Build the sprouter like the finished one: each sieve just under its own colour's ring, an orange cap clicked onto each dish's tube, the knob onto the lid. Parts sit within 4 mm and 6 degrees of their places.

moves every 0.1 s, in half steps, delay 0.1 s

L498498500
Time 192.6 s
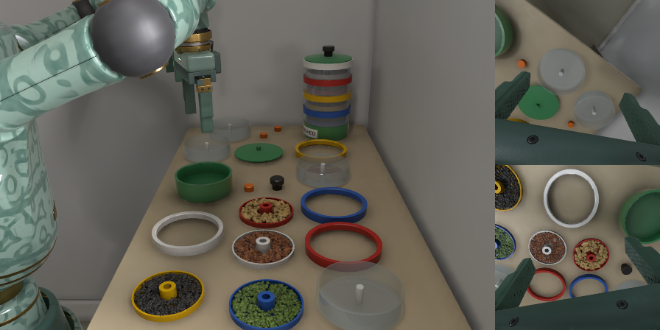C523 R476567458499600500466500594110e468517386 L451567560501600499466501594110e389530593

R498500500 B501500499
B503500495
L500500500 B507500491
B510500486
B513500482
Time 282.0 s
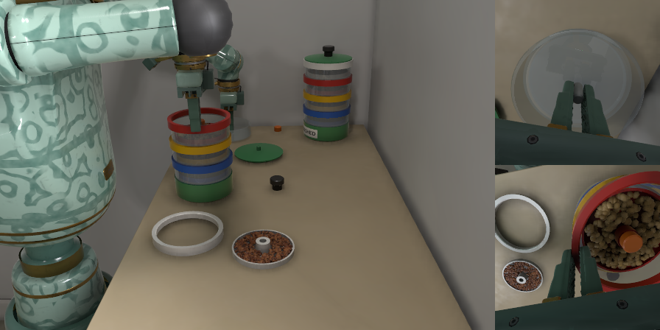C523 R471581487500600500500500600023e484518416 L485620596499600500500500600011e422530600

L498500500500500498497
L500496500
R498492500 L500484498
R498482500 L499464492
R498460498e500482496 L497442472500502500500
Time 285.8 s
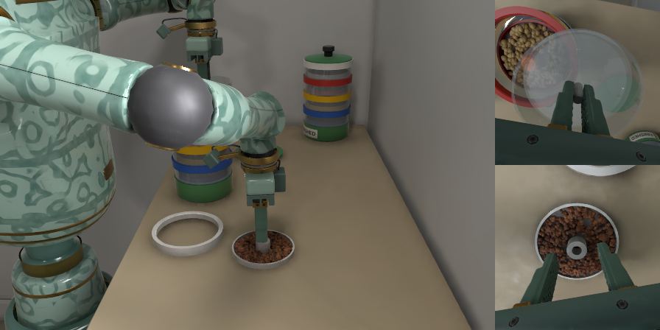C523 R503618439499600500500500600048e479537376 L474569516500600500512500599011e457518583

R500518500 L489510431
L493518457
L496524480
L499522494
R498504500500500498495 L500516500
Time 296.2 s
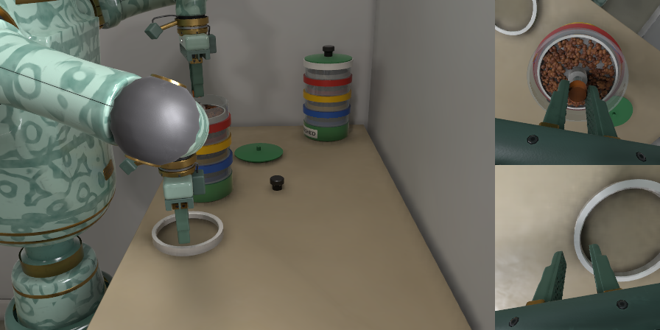C523 R468618437500600500487500599030e475538369 L472566502500600500474500597021e465513574

R504538500500500500477 L498522500
R500520500 L498520500
R500506500 L498518500
L500516500
L498518500
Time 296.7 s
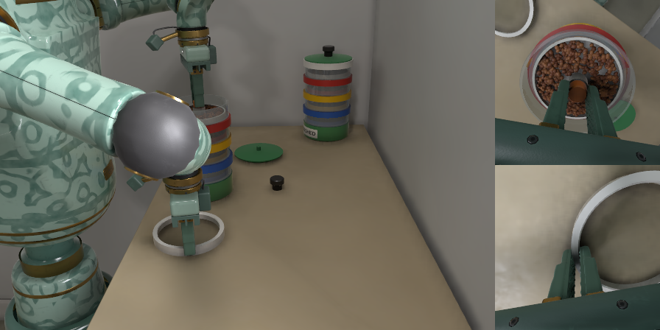C523 R469623437499600500487500599008e475541370 L472571503501600500474500597021e466516574

R500500500500500498497
hold
L498506500e500510502
L498496500e500502500
L498492500
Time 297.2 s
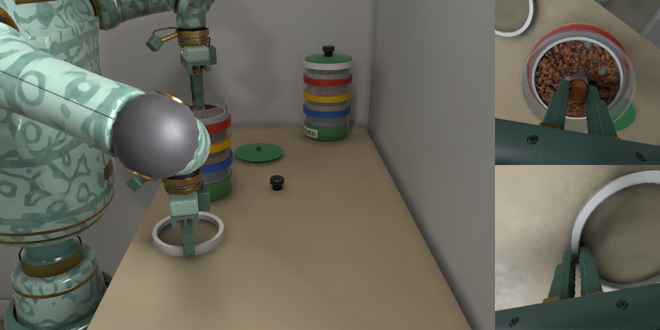C523 R469623437500600499487500599008e475541370 L472571503500600500474500597021e466516574

hold
hold
hold
R500482500 L498500502
R500462500 L499502504
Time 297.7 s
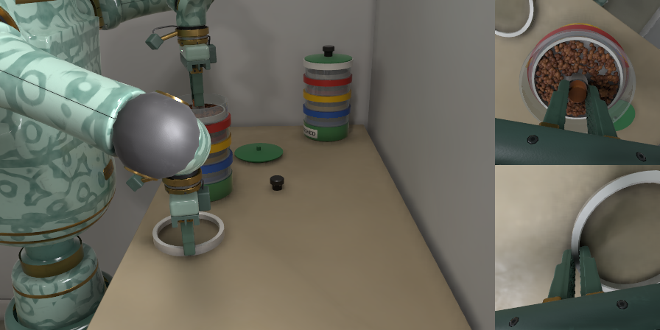C523 R469621437500600499487501599008e475540370 L472570503500600500474500596021e465516575

R498430500500502500500 L499502504
R498404500 L498502502500500500521
R498390500500504500500e502442486
R498388500500504500500
R498388500500504500500
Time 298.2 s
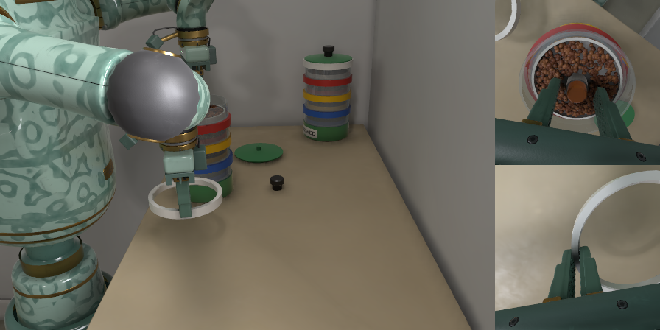C523 R469600437500600500489500599008e476529367 L471571503500600500474500596042e465516575

R498386502500504502500
R499386508500504502500 L498492500
R500390520500504500500 L498482500
R501402544500504500500 L500464502
R502418568500504502500 L507448511500502500493
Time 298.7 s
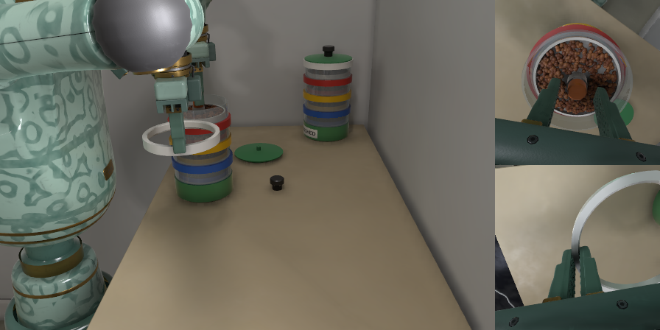C523 R469568442501600500493500600008e476508369 L471567503500600500474500597042e465513575

R503440592500504502500 L523450539500504500500
R505462606500504500500 L539462570500506500500
R504482612500504500500 L549482589500508500500e444522553
R504496612500504500500 L554498596500508500500e445532547
R505510608502504500500 L554508596502508502500
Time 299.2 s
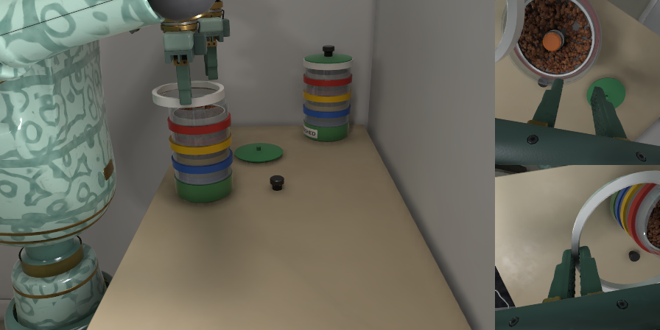C523 R470559469499600499497501600008e483502398 L482559521500600499480501598035e452514587

R507520602502504498500e504520596 L554510596502508500500
R506522578502504498500 L554510596502508500500
R502516550 L554512596502508500500
R501508524 L551526590502508500500
L547544583502508498500
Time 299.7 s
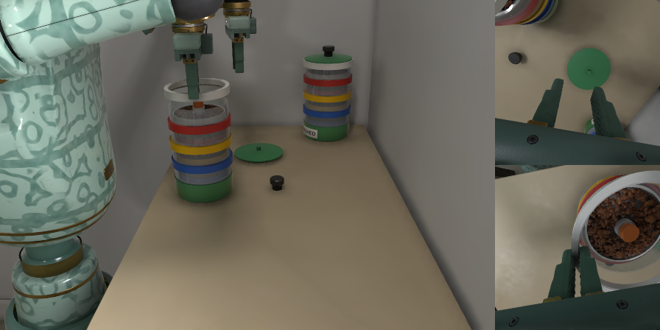C523 R471563486500600499499501600008e483505414 L495561544499600499486501599035e444518592

L536570560502508498500
L521594538502508500500
L510608515502508500500
L502610504502508498500
L498610498500510498500
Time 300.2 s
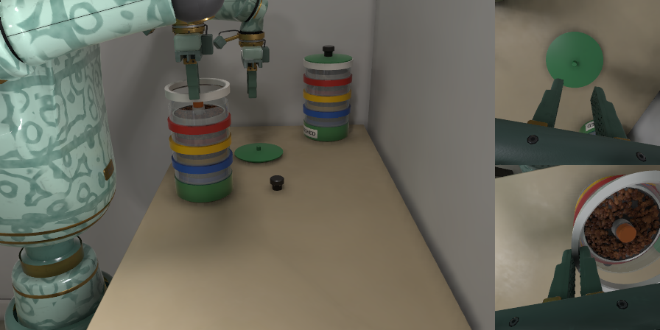C523 R471563487500600500499500600008e483506415 L502586556499600500494500600035e441529594

L498604496500508498500
L498580496500506498500
L498552496500504498500
L500524496
hold
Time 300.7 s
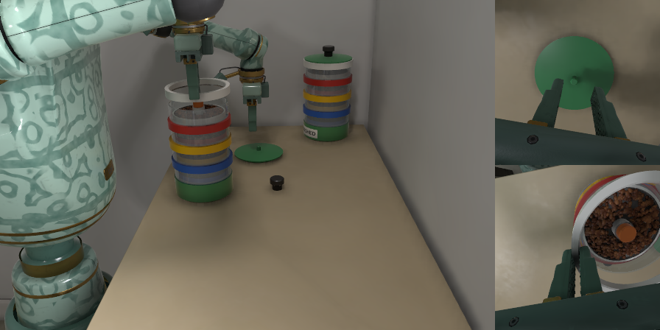C523 R471563487500600500499500600008e483506415 L502604556500600500499500600035e441536592

hold
L498500498
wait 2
R498504500 L506514499
R498508500 L514530500
R498514502 L516546500
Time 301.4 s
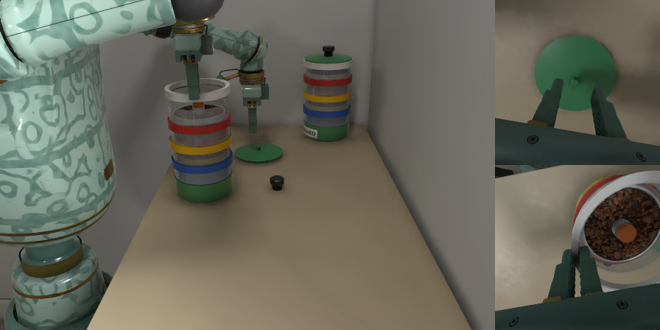C523 R471564487500600500499500600008e483506415 L502606556500600500499500600035e441536592

R498516502 L514554498
R498518500 L508548499
R498516500 L502536500500500500473
R500512500 L500520500
R500508500
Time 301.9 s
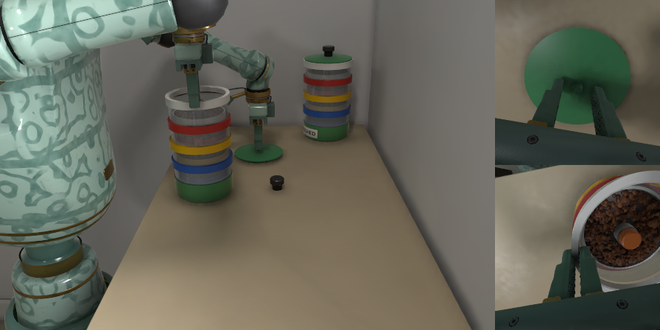C523 R471569487500600500499500600008e483509416 L505619556499600500499500600015e445542589

R500506500
R500504500500500500520
L500500498500500500497
L500500498500500500497
L500500500500502500497
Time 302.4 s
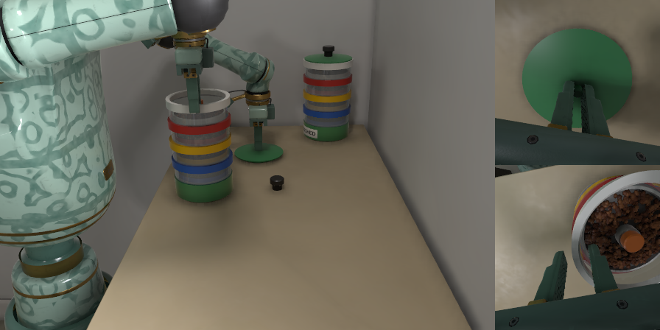C523 R471570487500600500499500600028e483510416 L505619556500600500499500600011e445542588

L500498500500502500497
L498484500500500500497
L498466498500500498497
R498492498 L491438491500500498497
R498482498 L480414484500500500497
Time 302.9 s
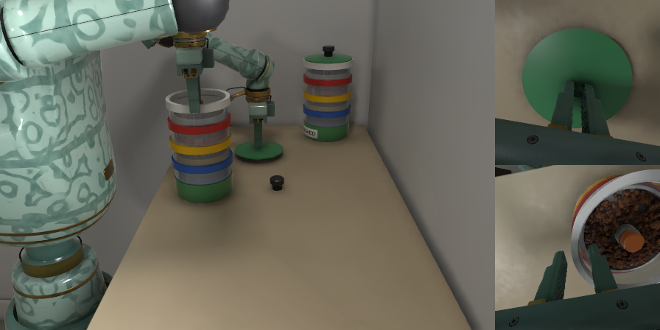C523 R471570487500600500499500600028e483509416 L505615556500600500500500600011e444541589

R498460498 L473402481500500500497
R499442494500498500540 L471398479500500502497
R506442465500494500540 L471398477500498502497
R514452430500490500540 L469398476500500500497
R520474405500488500540e502490403 L469398476500500500497e493480505
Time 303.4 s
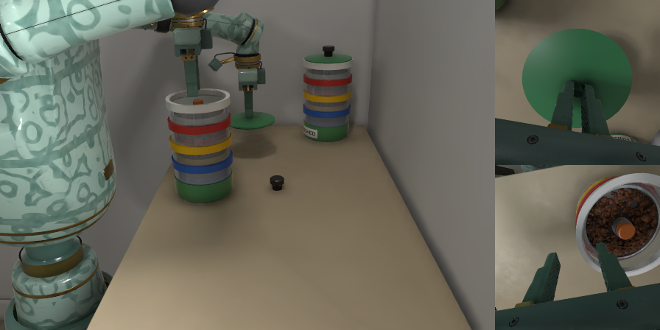C523 R472558482500600500496500600070e482501408 L498588550500600500499500600011e440529594

R523496394500486502540 L469398476500500502497e495456507
R523510392500486502500 L469400478500500502497
R524512398498488500500 L467400476500500502497
R516508421498492500500 L456410467500500502497
R510504448498494500500 L443426459500500500497
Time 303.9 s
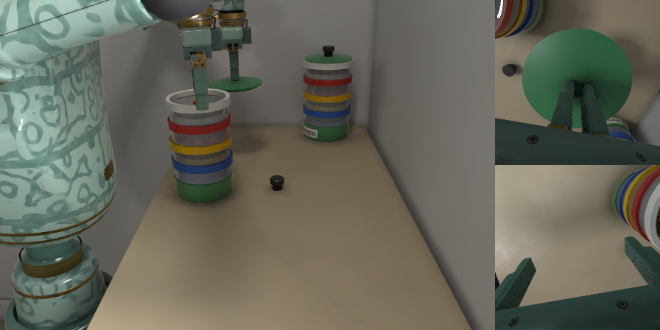C523 R479558456500600500485500599110e480502381 L489562544500600500500500600011e439518595

R503502473 L432458452500500500504
L427488449
L442506457
L462510472
R500500500 L480506486
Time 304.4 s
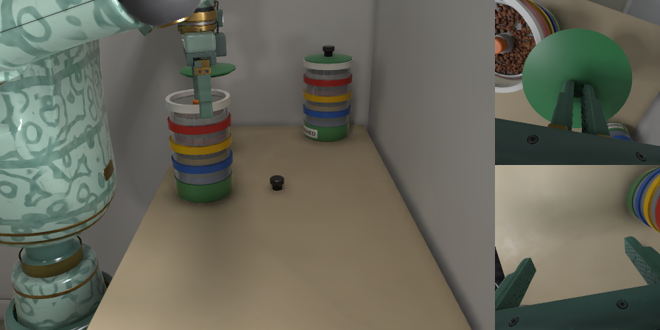C523 R479558451500600500483500598110e479502378 L473556532501600501500499600011e439515594

R500500500
hold
hold
L498500484
L498500466
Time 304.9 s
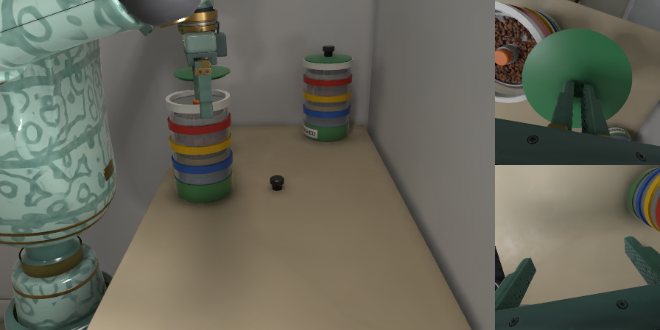C523 R480558451500600500483500598110e479502378 L471557531500600500500500600011e439515594

L500498437
L500498415
L498500403
L496502406498500500500
L497508426
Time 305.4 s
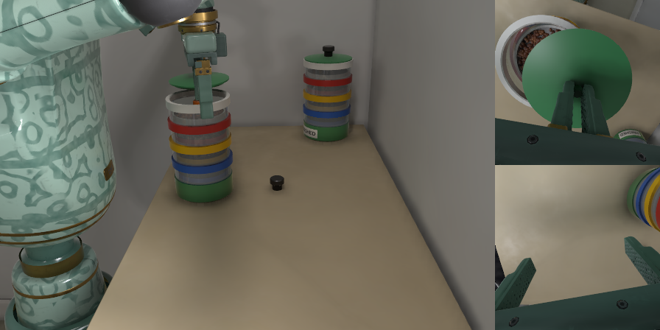C523 R480558451500600500483500599110e479502378 L471557509500600501500499600011e460510580

L498516452
L499520476
L499520492e509526495
L496518500e502524502
L498512500e500510502
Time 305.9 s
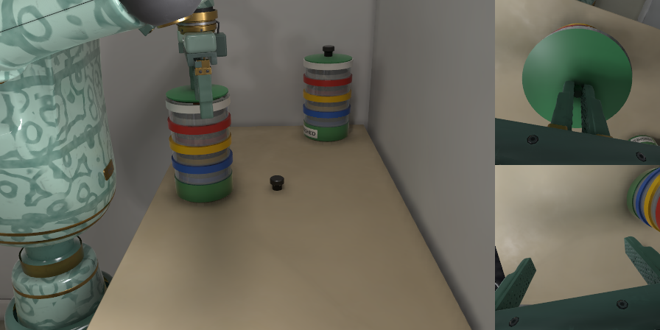C523 R480558451500600500483500598110e479502378 L471561503500600500500500600011e465512574

L498506500
L498502500500500500540
L498502500500500500540
L498500500500500500528
hold
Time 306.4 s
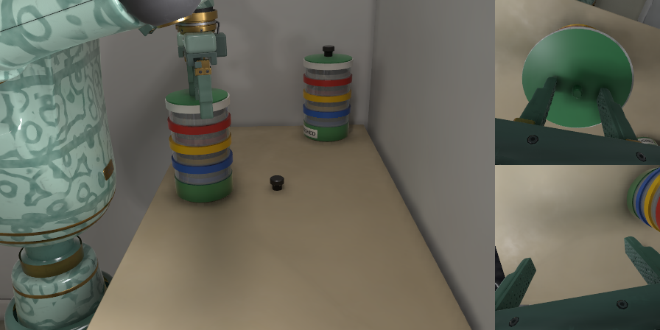C523 R479558451500600500483500598110e479502378 L471563503500600500500500600054e465514574

L500498498
L500492498
L500484500
L500466500500498500500
L504448500500496500500
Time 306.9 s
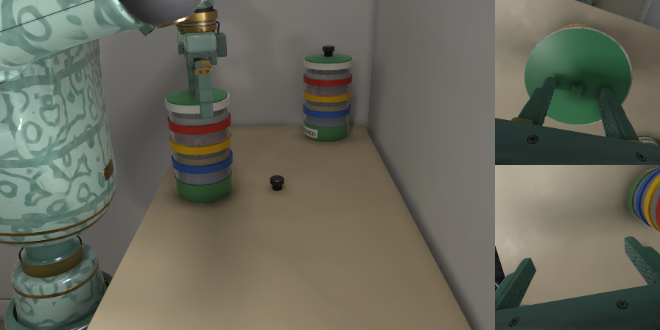C523 R480558451500600500483500599110e479502378 L471561503500600500499500600054e465512574

L522436499500492500500
L546436500500490500500
L572470499500488500500e510490485
L591510499500488500500e522522479
L595538498500488500500e527538476
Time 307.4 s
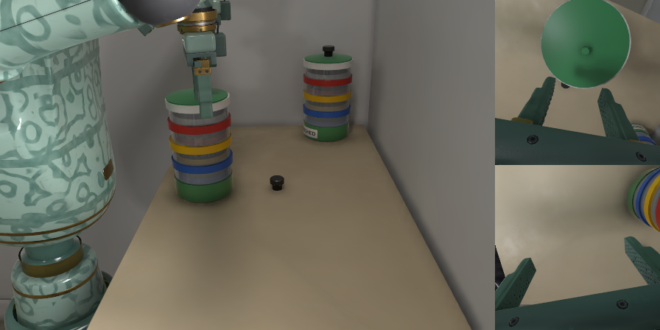C523 R479558451500600500483500599110e479502378 L485549502499600500490500599054e466505571

L593550499502488498500e527546476
L591554499502488498500
L589558499500488498500
L578570498500488498500
L562584498500488498500
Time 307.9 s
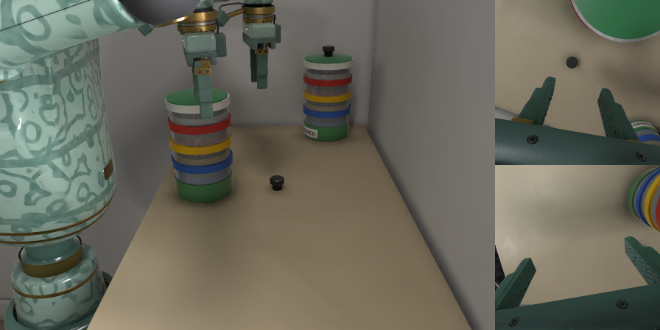C523 R480558451500600500483500598110e479502378 L509564502499600500479500598054e473517564

L540596499500488498500
L520602500500488498500
L508606499500488498500e496570497
L500608500500488498500e492572497
L498606500500488498500e489568495
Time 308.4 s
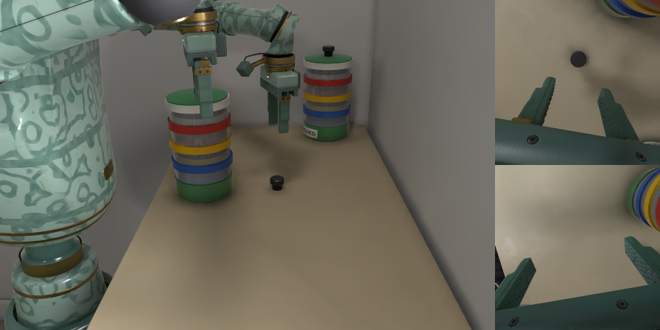C523 R480558451500600500483500598110e479502378 L516591502499600500468500595054e474534561

L496598500500490498500
L496574500500492498500
L496546499500494498500
L498522498
hold
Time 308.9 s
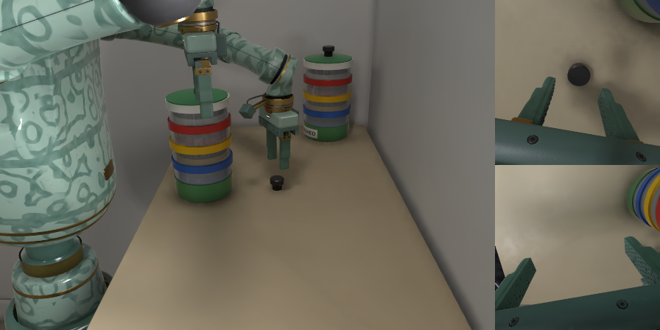C523 R480558451500600500483500598110e479502378 L515608502500600500461500592054e472544559

L500500500
hold
L498500500
L498512502
L496526502
L496538502
L496544502
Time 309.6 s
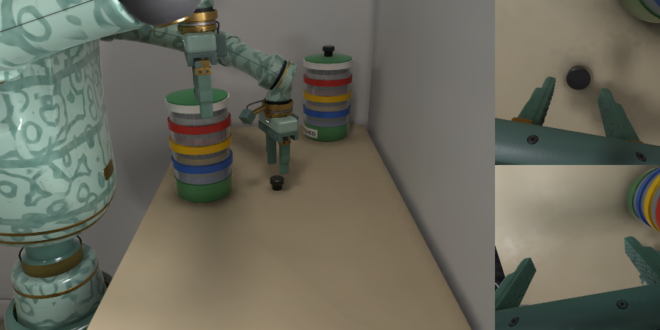C523 R480558451500600500483500598110e479502378 L515611502500600500461500592054e472546559

L498540500
L498532500
hold
L500504500
hold
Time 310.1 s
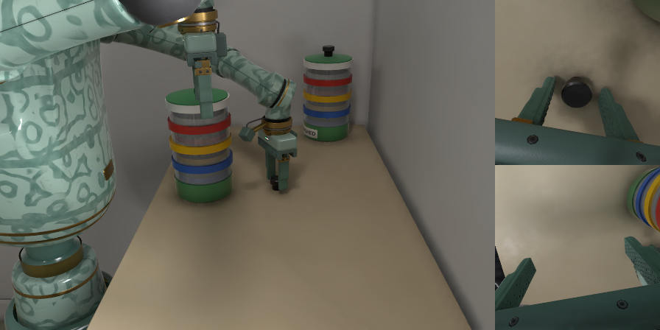C523 R480558451500600500483500598110e479502378 L515620502500600500461500592054e471551557

L498500500500500500460
L498498500500500500460
L500498500500500500460
L500500500500500500490
L500496498500500500490
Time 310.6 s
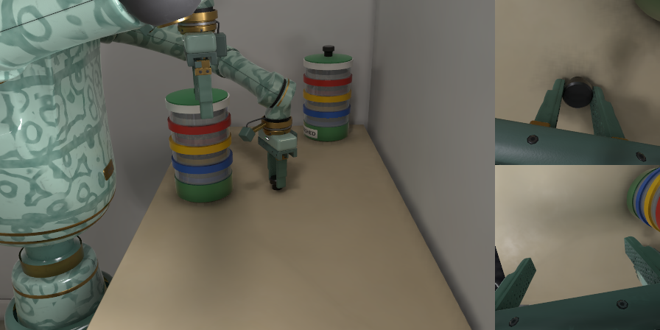C523 R480558451500600500483500598110e479502378 L515620503500600500461500592032e471551557

L498482500500502500490
L500464500
L500434500500506500500
L500408500500510500500
L500394500500512500500
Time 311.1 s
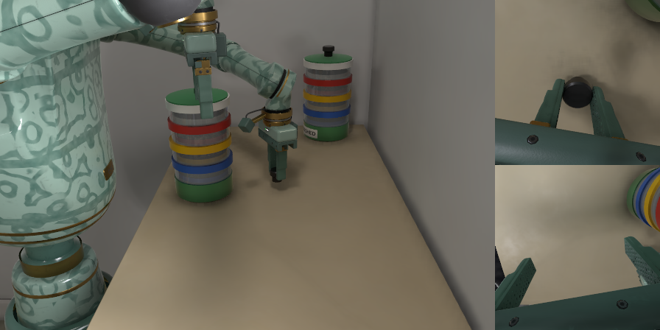C523 R480558451500600500483500598110e479502378 L515610502500600500465500594032e472544560

L500390500500512502500
L500388500502512502500
L498388500500512500500
L490390499500512500500
L480392500500512502500
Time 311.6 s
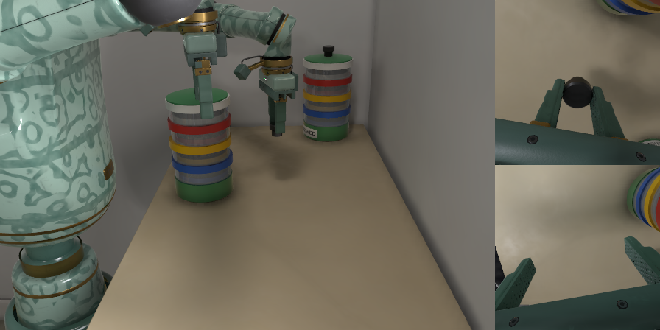C523 R480558451500600500483500598110e479502378 L515580502501600500475501597032e474526563

L464396500500512502500
L448402500500512502500e486442520
L430414501500512500500
L418426502500512502500
L407442501500514502500
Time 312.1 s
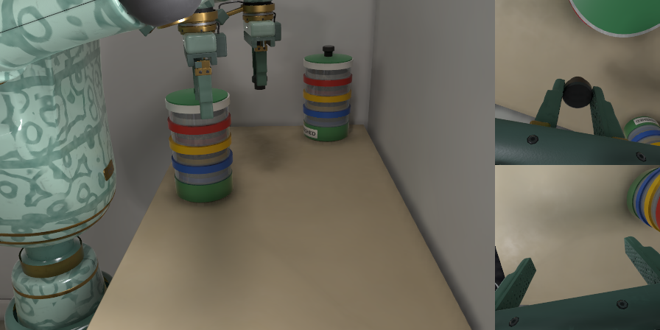C523 R480558451500600500483500598110e479502378 L504557502501600500485501599032e471513567

L399460500500514502500
L395484501500512502500
L398502503500510502500e480492521
L422512502500508502500
L450512500500506502500
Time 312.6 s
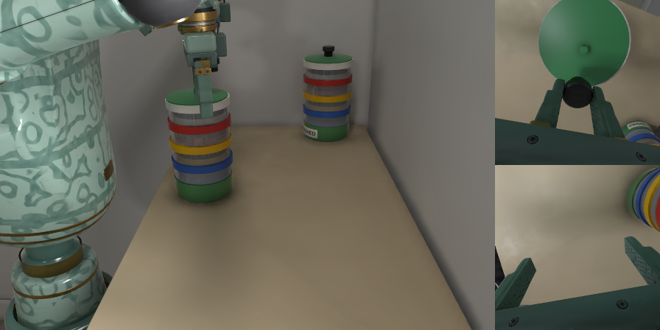C523 R479558451500600500483500598110e479502378 L476550503501600500498500600032e464505574

L476508499
hold
hold
L498498500
L498500500
L498506498
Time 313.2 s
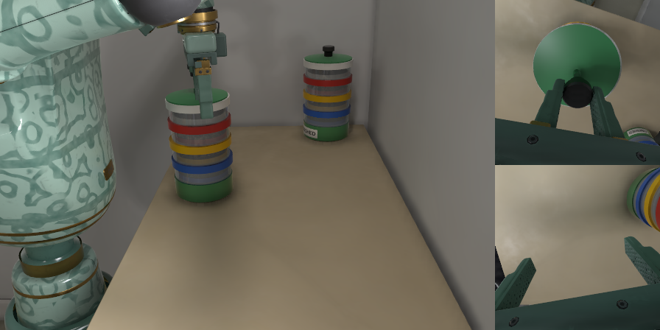C523 R480558451500600500483500598110e479502378 L471551503500600500499500600032e464505574

L498512498
L498520498
L498526498
L498526498
L498524500
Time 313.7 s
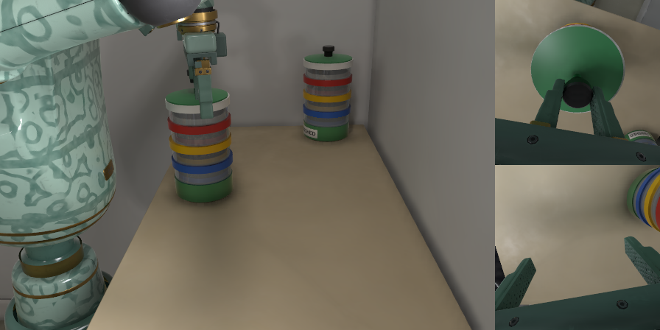C523 R480558451500600500483500598110e479502378 L471556503500600500499500600032e465509574

L498524500
L500524500
L500524500
L500520500
L500520500
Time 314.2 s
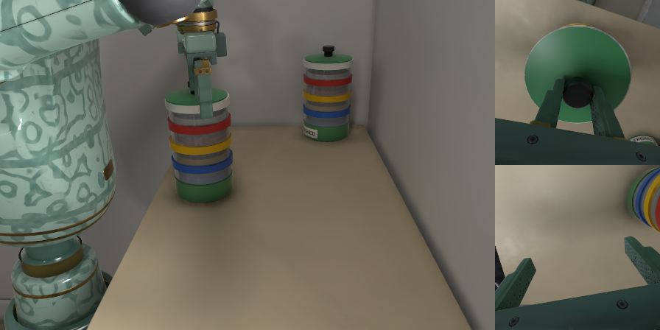C523 R479558451500600500483500598110e479502378 L471561503500600500499500600032e465511574

L500518500
L500508500
L500496500
L500494500
L498494500
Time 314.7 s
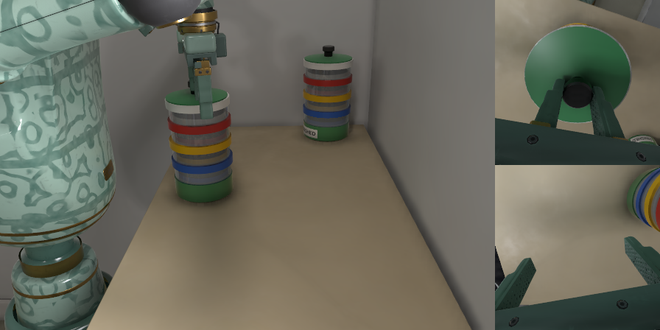C523 R480558451500600500483500599110e479502378 L471561503500600500499500600032e465511574

hold
hold
hold
L500500500
L502502502
hold
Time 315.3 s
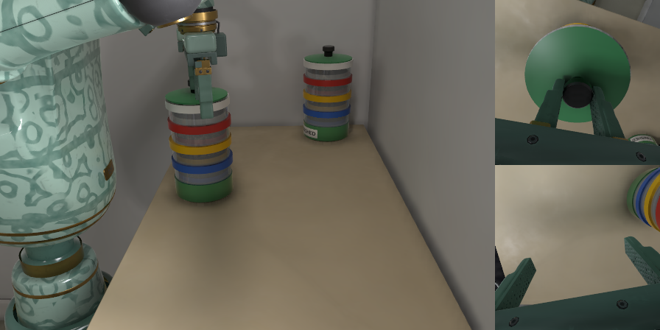C523 R480558451500600500483500598110e479502378 L471561503500600500499500600032e465511575

L500502502500500500522
hold
hold
hold
hold
L498492500
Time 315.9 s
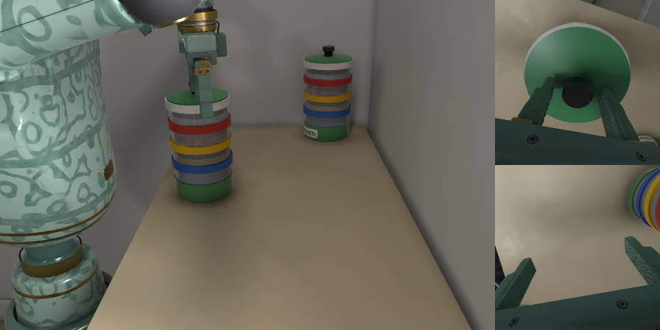C523 R480558451500600500483500598110e479502378 L471561503500600500499500600054e465511575

L500482500e500496500
L500462504
L504448516500498502540
L514452551500494502540
L523468586500490500540
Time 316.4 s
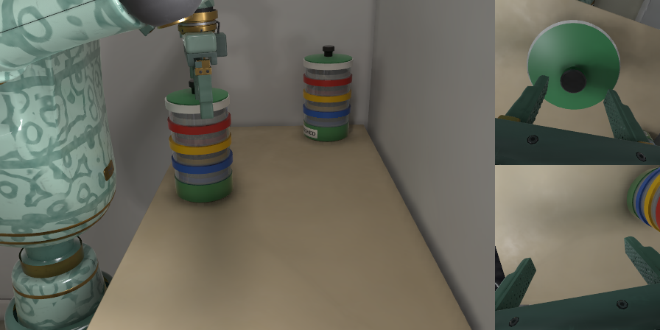C523 R480558451500600500483500598110e479502378 L472552506500600500498500600084e463507576

L527488607500490500516
L528502611502490500500
L530508611502490500500
L530508609502490500500
L530510609502490500500
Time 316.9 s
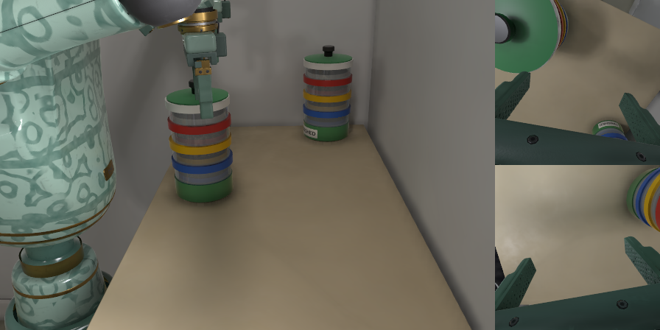C523 R480558451500600500483500598110e479502378 L480551534500600499489501599110e443511592

L527510603502492500500
L520508580502494500500
L515504553502496500500
L507502525
L501500508502498500500
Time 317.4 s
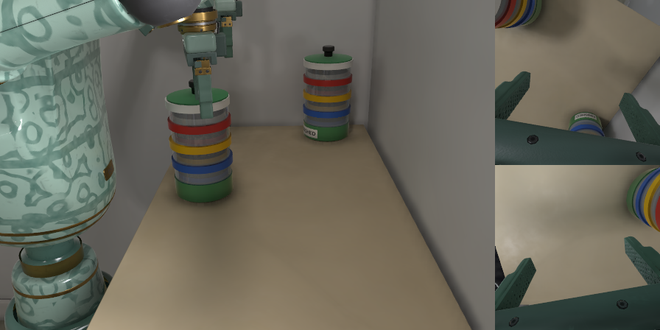C523 R480558451500600500483500599110e479502378 L486552555500600499483501599110e431516598

hold
hold
hold
L500500498
hold
hold
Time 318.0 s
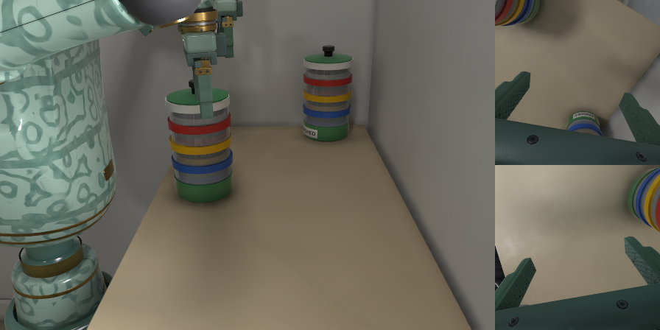C523 R480558451500600500483500598110e479502378 L486552555500600500483500598110e431516598

hold
hold
hold
hold
hold
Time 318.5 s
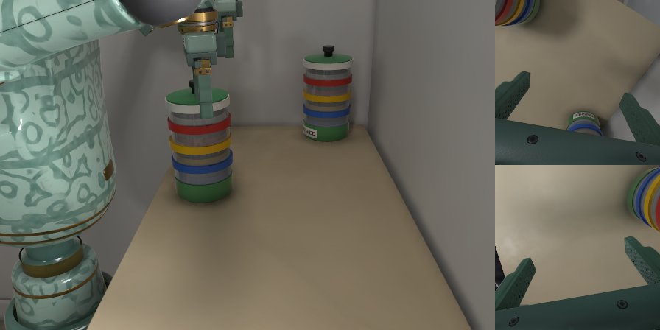C523 R480558451500600500483500598110e479502378 L486552555500600500483500598110e431516598

hold
hold
hold
hold
hold
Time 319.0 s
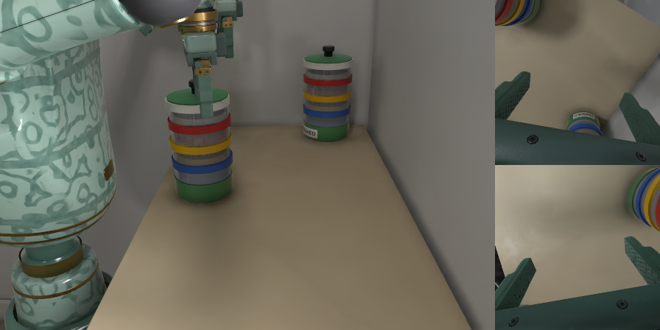C523 R480558451500600500483500598110e479502378 L486552555500600500483500598110e431516598

done
